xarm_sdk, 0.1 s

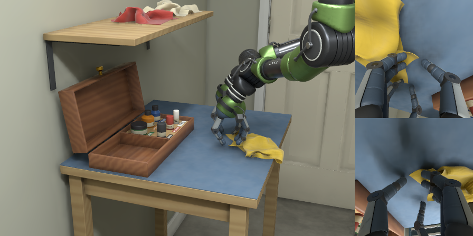R 373 -125 24, -3 16 -99, -99 12 6, 29, tips 0 -23 145, 12 23 147, -12 22 147. L 344 -28 25, 1 -15 -99, 90 44 -6, 29, tips 0 24 146, 12 -23 146, -12 -23 147. Base. Camera 92 1270 559, 30 -90 -33, -95 -31 0
right.set_servo_cartesian([373.2, -125.1, 24.0, 176.8, 9.1, -97.5])
right.set_gripper_position(194)
right.move_thumb(0.0, -23.5, 145.5)
right.move_index(11.5, 22.6, 146.6)
right.move_middle(-11.5, 22.3, 146.6)
left.set_servo_cartesian([344.5, -28.4, 24.7, -176.7, 8.0, 116.7])
left.set_gripper_position(197)
left.move_thumb(0.0, 23.6, 145.6)
left.move_index(11.5, -22.7, 146.4)
left.move_middle(-11.5, -22.8, 146.7)
base.move(0.0, 0.0, 0.0)

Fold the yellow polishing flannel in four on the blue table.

right.set_servo_cartesian([373.1, -125.6, 18.4, 176.8, 9.2, -97.6])
right.set_gripper_position(195)
right.move_thumb(0.0, -23.6, 145.5)
right.move_index(11.5, 23.0, 146.7)
right.move_middle(-11.5, 22.6, 146.7)
left.set_servo_cartesian([344.4, -28.8, 19.1, -176.8, 8.1, 116.7])
left.set_gripper_position(195)
left.move_thumb(0.0, 22.7, 145.2)
left.move_index(11.5, -23.1, 146.4)
left.move_middle(-11.5, -22.9, 146.8)
